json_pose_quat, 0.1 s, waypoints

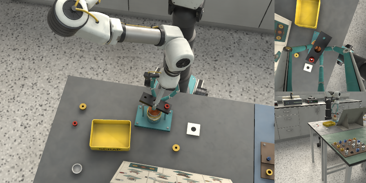R 350 -4 911, 13 -17 -98, -99 5 -14, 39, tips 0 -37 199, 16 14 197, -15 14 197. Base. Camera 941 133 2065, -46 -17 -87, -33 94 -1
{"arm": {"position": [0.350, -0.004, 0.911], "rotation": [0.011, 0.682, -0.723, 0.109], "gripper": 0.039, "thumb": [0.000, -0.037, 0.199], "index": [0.016, 0.014, 0.197], "middle": [-0.015, 0.014, 0.197]}, "base": [0.000, 0.000, 0.000]}

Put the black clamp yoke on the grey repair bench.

{"arm": {"position": [0.345, -0.001, 0.911], "rotation": [0.017, 0.645, -0.756, 0.107], "gripper": 0.025, "thumb": [0.000, -0.001, 0.189], "index": [0.008, -0.013, 0.190], "middle": [-0.007, -0.014, 0.189]}, "base": [0.001, 0.000, 0.000]}
